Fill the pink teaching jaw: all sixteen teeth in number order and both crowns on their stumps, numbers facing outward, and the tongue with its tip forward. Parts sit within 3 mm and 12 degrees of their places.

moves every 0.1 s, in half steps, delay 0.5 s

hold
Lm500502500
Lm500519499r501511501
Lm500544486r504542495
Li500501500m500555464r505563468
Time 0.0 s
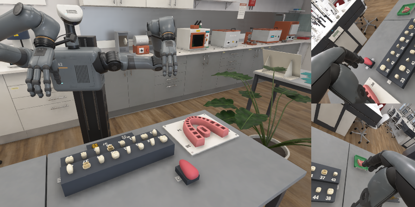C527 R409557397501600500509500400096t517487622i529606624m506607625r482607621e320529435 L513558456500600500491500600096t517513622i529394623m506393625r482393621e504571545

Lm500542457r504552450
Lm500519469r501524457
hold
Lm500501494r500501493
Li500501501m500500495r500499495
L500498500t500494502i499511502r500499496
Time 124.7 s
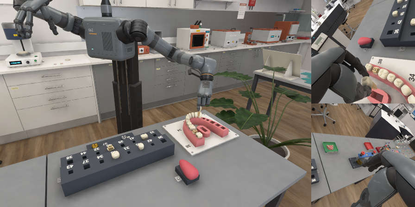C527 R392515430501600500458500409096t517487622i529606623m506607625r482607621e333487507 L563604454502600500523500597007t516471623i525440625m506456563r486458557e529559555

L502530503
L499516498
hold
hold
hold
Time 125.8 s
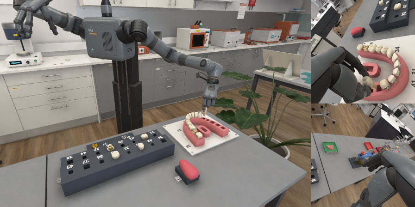C527 R392515430500600500458500409096t517487622i529606623m506607625r482607621e333487507 L572614468501600500530499595007t516471623i525440625m506456563r486458557e526561558

L498532501
L498526501
L500518500t502492498i499507498m500499500
L500512500t501497499i500503499m500499500
Lt500501500i500499500m500501500
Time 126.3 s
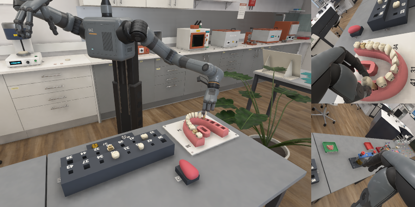C527 R392515430500600500458500409096t517487622i529606623m506607625r482607621e333487507 L573622467498600500531500595007t516471623i525440625m506456563r486458557e526563555

L500500500t500501500i500499500m500501500
Lt500502500i500498500
L500500500t500502500i500498500
Lt501506500i501493500m500500502r500501502
Lt501504500m500500506r500501505
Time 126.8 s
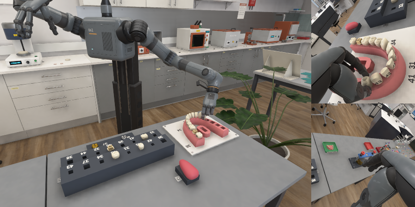C527 R392515430500600500458500409096t517487622i529606623m506607625r482607621e333487507 L573627467498600500531500595008t516472623i525439625m506455563r486458557e525565553

L500486500t501502500m500500508r500502506
L500468500m500501507r500501506
L497448495500498500500m500500505r500501505
L491434485500496500500m500500503
L477442458500492500500m500499502r500500502
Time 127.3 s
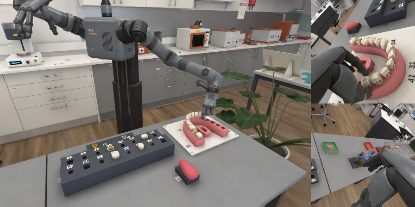C527 R392515430500600500458500409096t517487622i529606623m506607625r482607621e333487507 L573627467498600500531500595016t516477623i525432625m506456566r487459559e525565553

L462464430500486500500t500502500i500498500
L450482414500482500500
L443494411500478500500
L441498414500476500500
L436498417499476498500
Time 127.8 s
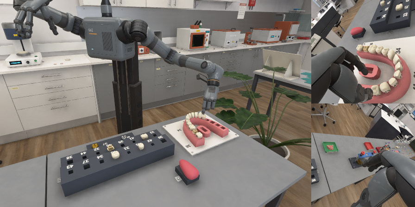C527 R392515431500600500458500409096t517487622i529606623m506607625r482607621e333487507 L570614463499600500528500596017t517477623i526431625m506457574r487460566e527562555

L433498421499476498500
L430498423500474500500
L425500426500472500500
L422500430499472498500
L418498435499470498500
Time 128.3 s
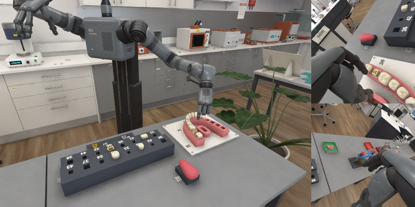C527 R392515430500600500458500409096t517487622i529606623m506607625r482607621e333487507 L555611439499600500507500600020t517479623i526429625m506456574r487460566e527567545

L417498441499468498500
L413498445499466498500
L409500450501466497500
L407500456502466499500
L407498458500466500500
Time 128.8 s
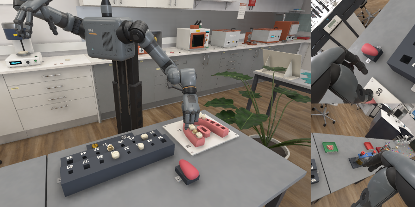C527 R392515430500600500458500409096t517487622i529606623m506607625r482607621e333487507 L534611418499600500481500598020t517479623i526429625m506456574r487460566e521578530

L406500466499466498500
L409502474501466497500
L420508481502470499500
L435514486500476500500
L457520491500484500500
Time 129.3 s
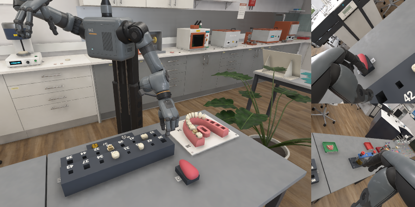C527 R392515430500600500458500409096t517487622i529606623m506607625r482607621e333487507 L509611405500600500450499587020t517479623i526429625m506456574r487460566e506587512

L479524496500492500500
L493518500
hold
hold
hold
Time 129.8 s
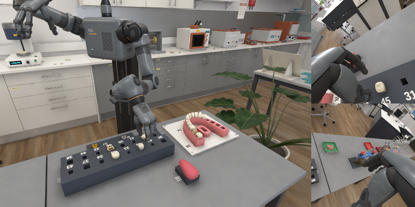C527 R391515430500600500458500409096t517487622i529606623m506607625r482607621e333487507 L489614399501600501430500571020t517479623i526429625m506456574r487460566e491590502

L501510502
L501522502
L500528500
L500528500t500497500i500503500
L500522500t500495500i499505500
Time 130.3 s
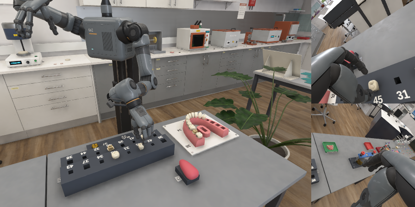C527 R392515430500600500458500409096t517487622i529606623m506607625r482607621e333487507 L488617399501600501429500570020t517479623i526429625m506456574r487460566e491590502

L500516500i499505500
Lt500496500i499506500
Lt500497500i499506500
Lt500497500i499506500
Lt500501500i500502499
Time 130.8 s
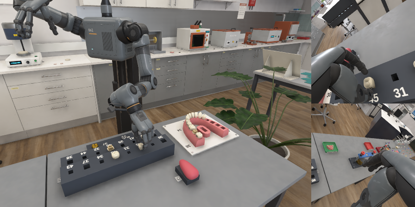C527 R392515430500600500458500409096t517487622i529606623m506607625r482607621e333487507 L489623399501600501429500570016t517476623i525431625m506456574r487460566e490591503

Lt501497499i500504498
Lt501492498i499508497m500500497r500500498
L500498500t501489497i499509497r500500497
L500482500t501490498m500500497
L500462500i499509497m500500497r500500497
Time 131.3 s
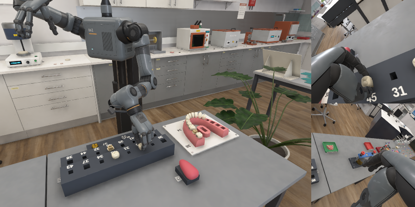C527 R392515430500600500458500409096t517487622i529606623m506607625r482607621e333487507 L489624399501600501429500570010t516474624i525438625m506456574r487460566e490591504

L501440502m500500497r500500497e508494486
L508426502500504500500m500500497
L536430509500516500500m500500497r500500497
L565446514503526501500
L582470520503532501500m500500497r500499497
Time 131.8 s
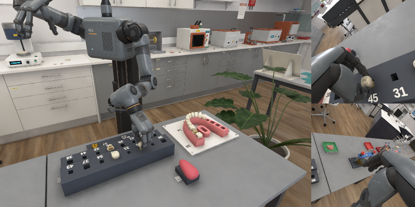C527 R392515430500600500458500409096t517487622i529606623m506607625r482607621e333487507 L489620399501600501429500570008t516472623i525439624m506456571r487460563e490591503

L587488524500536500500
L588496529498536501500
L587498531498536501500m500499498r500499499
L586500537500536500500
L586500541500534500500
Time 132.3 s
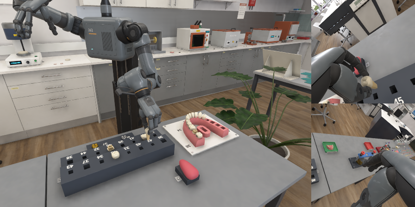C527 R391515430501600500458500409096t517487622i529606623m506607625r482607621e333487507 L501605402501600502442499582008t516472623i525439624m506456566r487459559e500588505

L587500547500534500500
L589500554500536500500
L586500557500536500500
L584502561500534500500
L580502566500532500500
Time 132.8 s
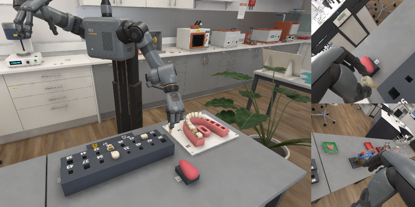C527 R392515430501600500458500409096t517487622i529606623m506607625r482607621e333487507 L525604412501600501474499596009t516472623i525439624m506455564r487458557e515583520

L578500570500532500500
L574500575500530500500
L570500577500528500500t503490498r500499499
L567500579501528502500
L565502580501526502500
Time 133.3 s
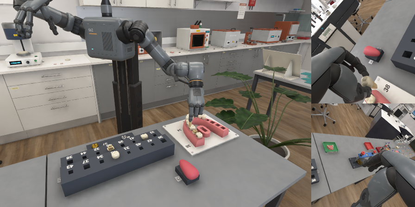C527 R392515430501600500458500409096t517487622i529606623m506607625r482607621e333487507 L549604428501600500507500600009t516472623i525439624m506455563r487458557e525573535

L562506582500524500500
L554512577500522500500
L538528559502514499500
L522540536502508499500
L509540515
